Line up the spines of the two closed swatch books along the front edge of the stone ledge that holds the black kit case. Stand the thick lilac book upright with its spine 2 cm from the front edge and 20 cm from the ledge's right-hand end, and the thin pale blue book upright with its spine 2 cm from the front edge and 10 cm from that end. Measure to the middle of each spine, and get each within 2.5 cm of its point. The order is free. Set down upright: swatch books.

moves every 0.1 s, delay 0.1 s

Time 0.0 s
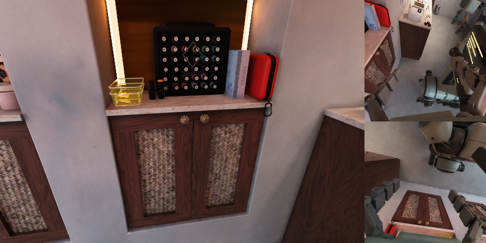C524 R555488273500600500401500485116e603467215 L454472309584554504531458415116e372501257

hold
R500500503500502501500
R500501508500506502495e503500507
R501501515499510504500e506501513
R501501521499513506492e508502518
R501502524499516507500e511504521
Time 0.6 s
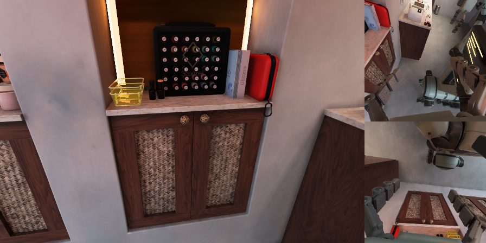C524 R555488279494600499400494499108e605467220 L454472309584554504531458415116e372501257

R501502524499517507496e514506524
R501502525499517507500e511506521
R500502525499517507497e510506520
R500501525499517507500e508505516
R501501526500517507497e504502510
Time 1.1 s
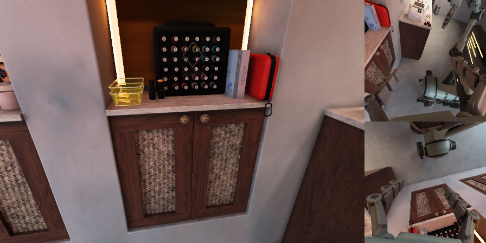C524 R556489294479598501408480534100e610470231 L454472309584554504531458415116e372501256

R501502525500517507500e500500505
R501502525499517507497
R501502525499517507500e502502509
R501501525499517507497e506506512
R501501525500517507500e504504510
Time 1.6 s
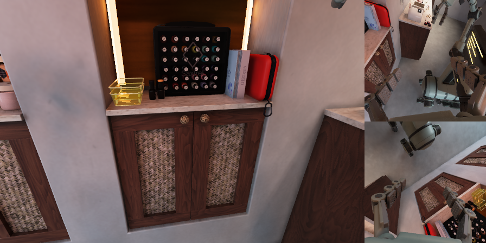C524 R557490307469595507425471560091e612471236 L454472309584554504531458415116e372501257

R501501526500517507497
R501502526499517507500
R501502526499517507497e504503509
R501501525500518507500e506506510
R501501525500518507497
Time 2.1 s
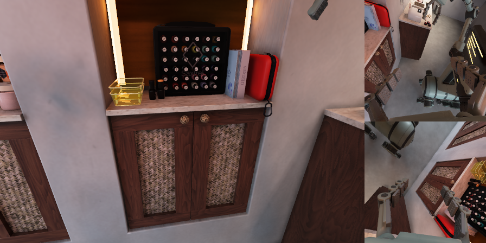C524 R557491322460590519457464582083e613472241 L454472309584554504531458415116e372501256

R501502525499517507500
R500502526499517507497
R501501526499517507500e500500506
R502501525500517507496e503504509
R501501525500517507500e502502507
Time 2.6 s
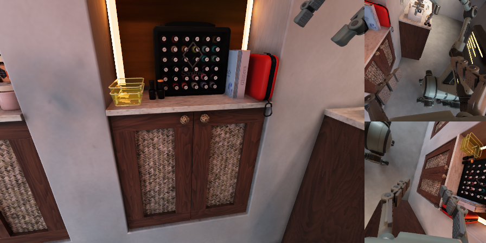C524 R558492335456585529487462592074e613473244 L454472309584554504531458415116e372501257

R501502526499517507497
R501501526499517507500
R501502526499518507497e499501507
R501501525500518507500e500503508
R502501525500517507497
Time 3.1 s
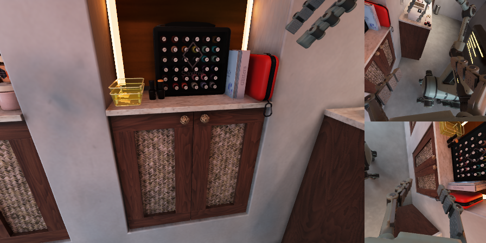C524 R559493350457580542523465591067e611472248 L454472309584554504531458415116e372501257

R502501525499517507500e496497508
R502501526499517507497e498500511
R502502526499517507500e499502511
R502502525499517507497e498501511
R501501525500517507500e495497510
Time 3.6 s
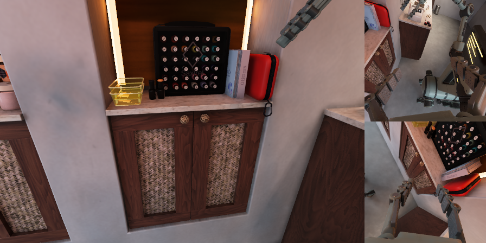C524 R560493365463576554558473577057e610471254 L454472309584554504531458415116e372501257

R501501526500517507497e494498511
R502502526499518507500e496501514
R502501526499518507497e497503516
R502501525500517507500e494500515
R501502526500517507497e492499515
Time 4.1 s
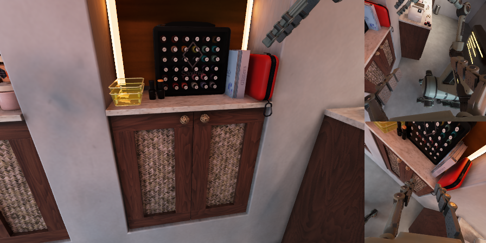C524 R561494378472573563581482556051e606471262 L454472309584554504531458415116e372501257

R501501528499517507500e491501520
R501502531499517507497e490503524
R500503536500517507500e487505529
R499502543500517507500e483508536
R497503547499515506500e479513543
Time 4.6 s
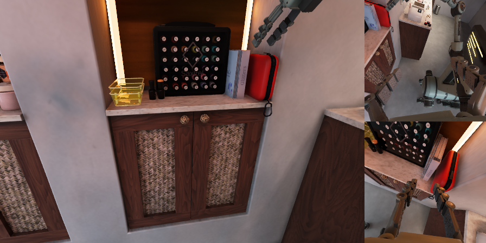C524 R561495397484571569596495527044e599473278 L454472309584554504531458415116e372501257

R496503549500511504500e475517546
R496504543501507503500e476516538
R496502531501504502497e479512527
R498500518501502500497e487507515
hold
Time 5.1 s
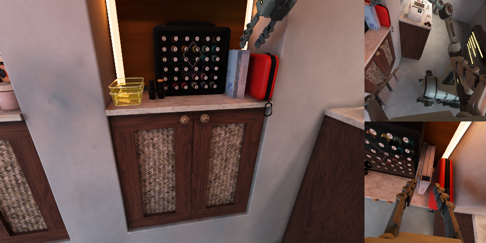C524 R559497416489571570599500515044e587480296 L454472309584554504531458415116e372501256

hold
hold
hold
hold
R499507501
R499514502
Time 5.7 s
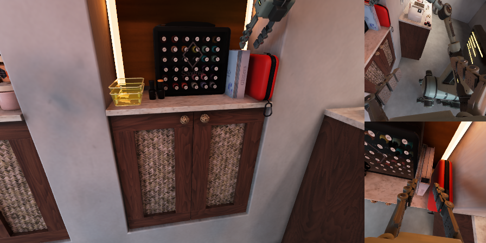C524 R559498417490571570599500515041e588481296 L454472309584554504531458415116e372501257

R500518502500499500500
R500518502
R500516502
R499514502
R500509501
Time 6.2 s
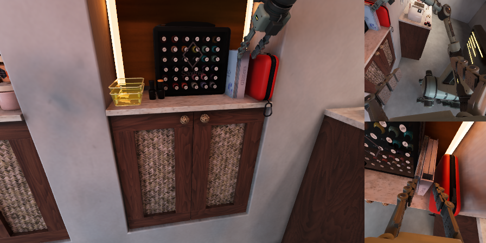C524 R559507418489571570599500516041e591483296 L454472309584554504531458415116e372501257

hold
hold
R500499500500500500485
hold
hold
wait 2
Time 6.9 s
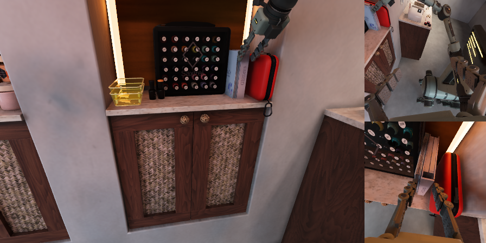C524 R559508418489571570599500516031e591483296 L454472309584554504531458415116e372501257

hold
hold
R500500500500500500494
hold
hold
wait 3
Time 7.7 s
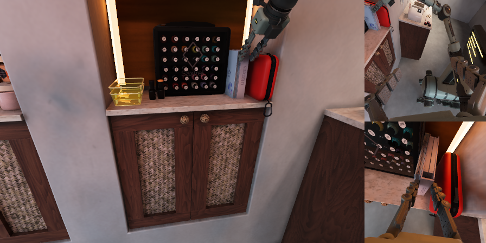C524 R559508418489571570599500516030e591483296 L454472309584554504531458415116e372501257

hold
R501499493
R502498485
R503498480
R503498479
R503499481
R503500484
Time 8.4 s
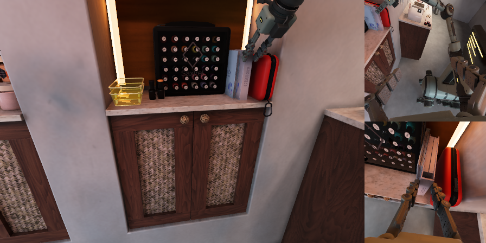C524 R560507409489571570599500515030e598481288 L454472309584554504531458415116e372501256

R502500491
R500500497
hold
hold
R500500500500500500513
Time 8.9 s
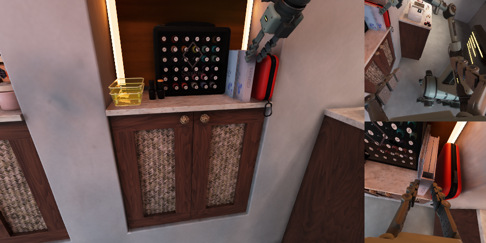C524 R561508406489571570599500515030e600480286 L454472309584554504531458415116e372501257

hold
hold
hold
hold
hold
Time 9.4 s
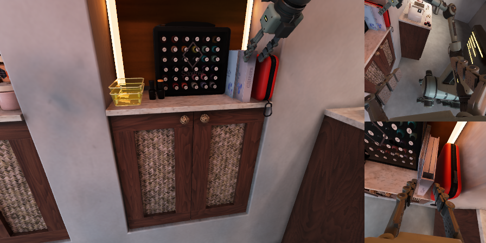C524 R561507406489570570599500515043e600480286 L454472309584554504531458415116e372501257

R500501501
R499503505
R498506511
R498508515
R498507517
R497506515
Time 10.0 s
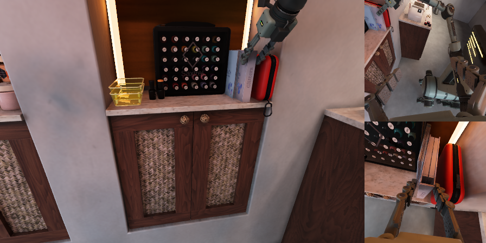C524 R560511412489571570599500515043e596482291 L454472309584554504531458415116e372501256

R497506512
R498503507
hold
hold
R501500500500500500460
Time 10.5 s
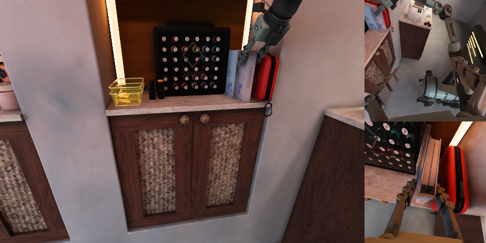C524 R559512416489571570599500515043e594483293 L454472309584554504531458415116e372501257

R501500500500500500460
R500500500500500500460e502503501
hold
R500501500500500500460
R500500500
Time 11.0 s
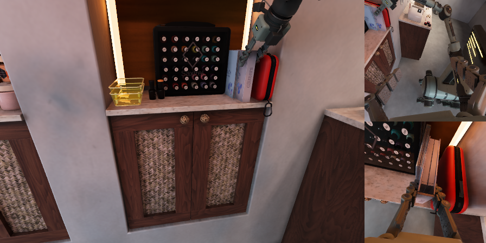C524 R559512415489571570599500515030e594483294 L454472309584554504531458415116e372501257

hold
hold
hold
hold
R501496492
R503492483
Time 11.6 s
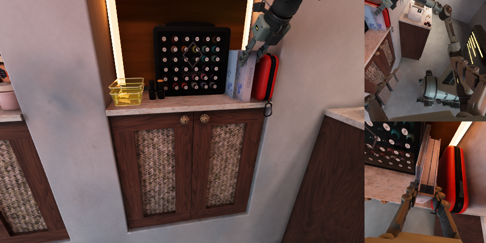C524 R559512414489571570599500515030e595483292 L454472309584554504531458415116e372501256

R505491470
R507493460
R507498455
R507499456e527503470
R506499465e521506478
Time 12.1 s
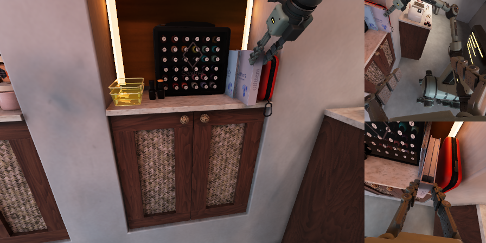C524 R563509394489570571599500515031e609481276 L454472309584554504531458415116e372501257

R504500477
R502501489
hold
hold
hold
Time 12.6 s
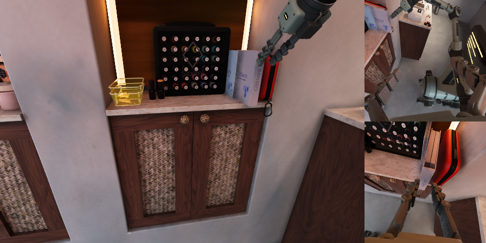C524 R564509387489571570599500516023e612482272 L454472309584554504531458415116e372501257

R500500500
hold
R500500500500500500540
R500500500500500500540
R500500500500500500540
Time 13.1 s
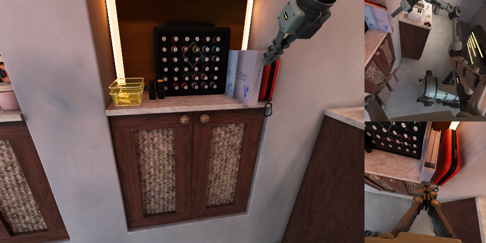C524 R564509387489571570599500516000e612482272 L454472309584554504531458415116e372501257

R500500500500500500540
R500500500500500500540
R500500500500500500538
hold
hold
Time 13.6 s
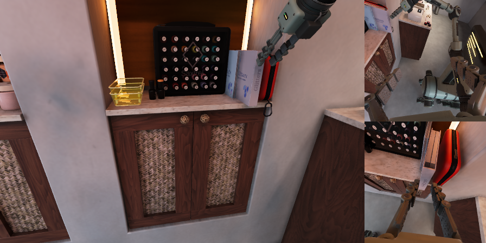C524 R564509387489571570599500516044e612482272 L454472309584554504531458415116e372501257

hold
R499501505
R498502511500501500500
R497504517
R497504519
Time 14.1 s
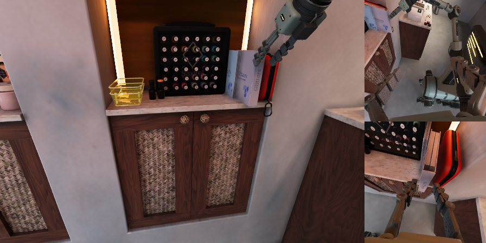C524 R563510393490571570599500515044e609481275 L454472309584554504531458415116e372501257

R497504520500501500500
R497504520
R497504519
R497503516
R498502510
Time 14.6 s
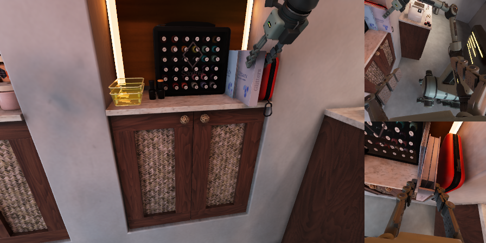C524 R561512403490571570599500514044e603481283 L454472309584554504531458415116e372501256

hold
hold
R501500499500501500460
R500500500500501500460
R500500500500500500460
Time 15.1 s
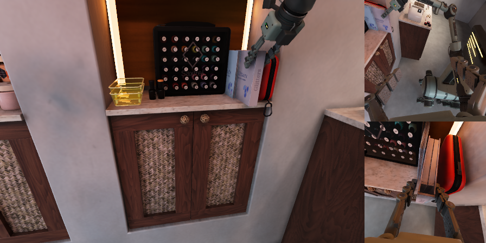C524 R561512403491571570599500513043e602481284 L454472309584554504531458415116e372501257

R500500500
R500500500500500500460
R500500500500500500467
hold
hold
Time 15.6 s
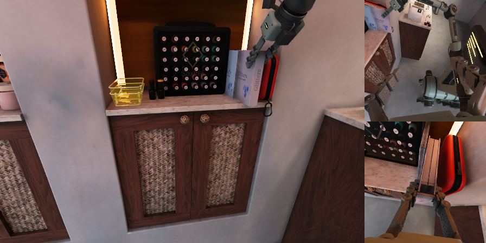C524 R561512403491571570599500513030e602481284 L454472309584554504531458415116e372501257

hold
hold
R501496493
R502492485
R504490474
R504492468e520503477
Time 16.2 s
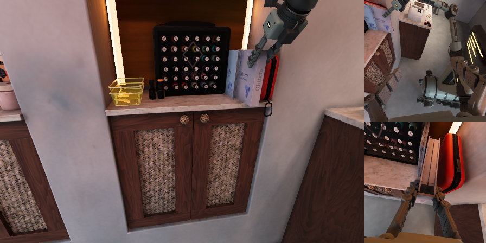C524 R562510397491571570599500513030e606480279 L454472309584554504531458415116e372501256

R504495471
R503496479
R501498489
hold
R500499500
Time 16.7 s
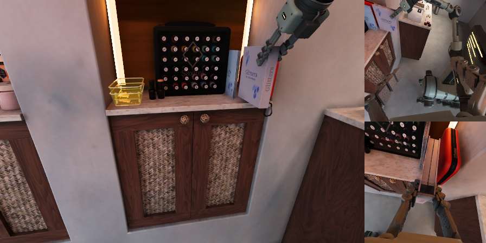C524 R563509387491571570599500513030e611481272 L454472309584554504531458415116e372501257

hold
hold
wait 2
R499498500
hold
R500498499
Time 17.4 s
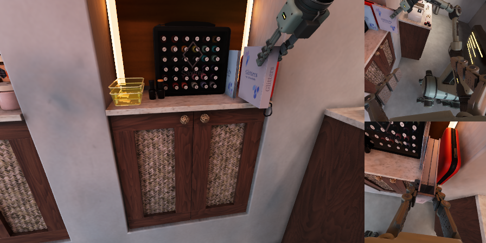C524 R563509387491571570599500513030e611481272 L454472309584554504531458415116e372501256

hold
hold
R497499500501496500500
R494499499501492500500
R492499499501488501500
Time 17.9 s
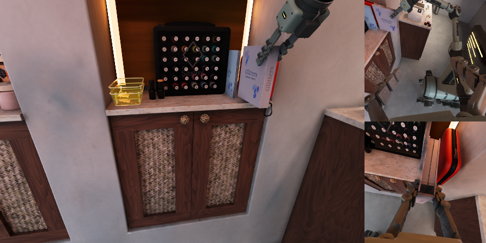C524 R562509387488571569598500517030e612482273 L454472309584554504531458415116e372501256

R489498499501485501500
R487499499501483500500
R486499500501482500500
R486499506501482500500
R484499513501482500500
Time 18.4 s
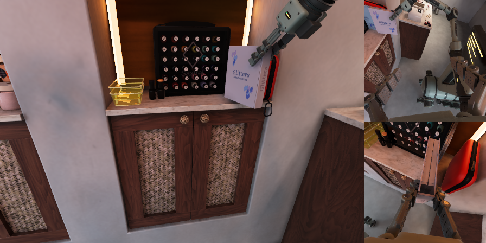C524 R555508388465571561587500550030e613488277 L454472309584554504531458415116e372501257

R483499518501482500500
R482499520501482500500
R483499521501482500500
R482499522501483500500
R478499524502484500500
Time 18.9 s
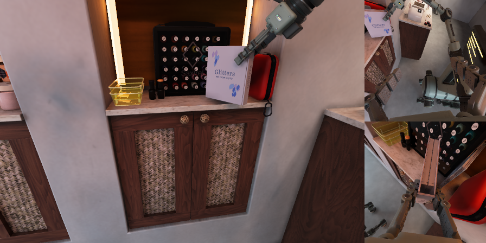C524 R547509398447571546567501575030e602491294 L454472309584554504531458415116e372501256

R474499524502487500500
R475500519501492500500
R478500514501497500500e476507519
R482500511501499501500e485515517
R490505507501499501500e495516512
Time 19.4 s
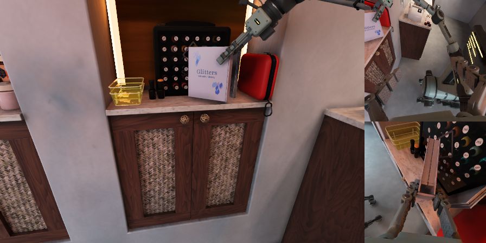C524 R533509408440571537552500585030e585495308 L454472309584554504531458415116e372501256

R497509503
R500505500
hold
hold
R500499500
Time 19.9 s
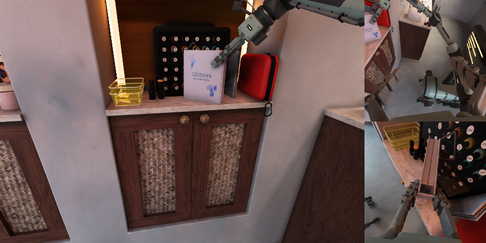C524 R532512410440571537552500585030e586498309 L454472309584554504531458415116e372501256

R500500500499500500522
hold
R500500500500500500500
hold
hold
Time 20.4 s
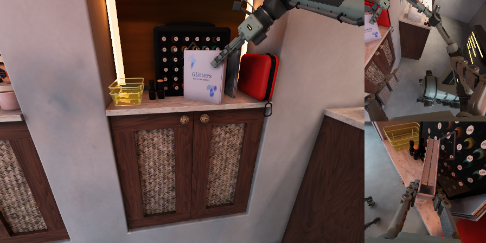C524 R532512410440571537552500585040e585498309 L454472309584554504531458415116e372501257

hold
hold
hold
R501499499
R505494496
R512487493
